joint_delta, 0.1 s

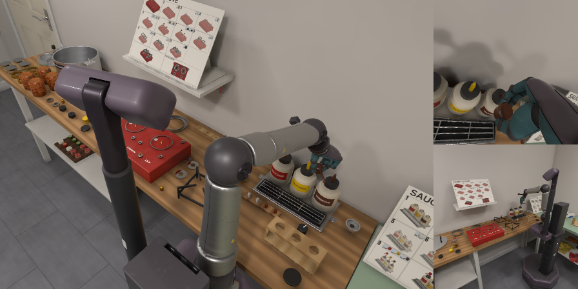R joints -27 9 -35 97 -8 40 22, 556 -53 228, 0 1 -100, 92 -40 0, 20, tips 16 28 124, 24 64 125, 6 63 125, -10 43 56, -22 42 51. Torso joints 615. Base. Camera -252 -216 942, 61 46 -65, 64 -77 5

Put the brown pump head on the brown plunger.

R476565457424456563659485t502521493i498488496m500492497r500499500l501499501
